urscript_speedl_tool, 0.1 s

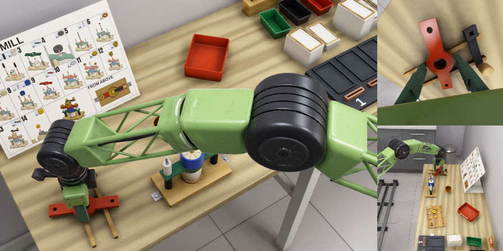R -244 1076 580, 0 100 0, -17 0 99, 67. Base. Camera 1099, 1 79 61, 100 -1 0

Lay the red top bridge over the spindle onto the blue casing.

speedl(in_tool([-0.001, -0.001, 0.009, 0.00, 0.00, 0.00]), a=5)
rq_move(105)
set_base([0.000, 0.000, 0.00])
